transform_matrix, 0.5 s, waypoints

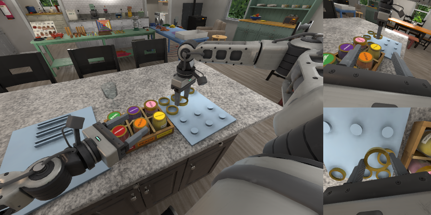R 417 -376 83, 0 0 -100, -22 98 0, 59. L 359 -121 140, 26 -95 -14, -96 -27 0, 77. Base. Head -35 42. Camera 109 -48 426, 61 -43 -66, -58 -82 0
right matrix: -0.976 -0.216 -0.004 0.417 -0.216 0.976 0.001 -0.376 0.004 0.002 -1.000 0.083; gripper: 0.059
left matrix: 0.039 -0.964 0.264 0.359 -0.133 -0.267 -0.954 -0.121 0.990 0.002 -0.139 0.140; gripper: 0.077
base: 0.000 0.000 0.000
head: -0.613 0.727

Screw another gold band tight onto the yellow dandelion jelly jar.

right matrix: -0.701 -0.713 -0.006 0.405 -0.713 0.701 0.001 -0.320 0.003 0.005 -1.000 0.111; gripper: 0.046
left matrix: 0.038 -0.964 0.264 0.359 -0.133 -0.267 -0.954 -0.121 0.990 0.001 -0.139 0.140
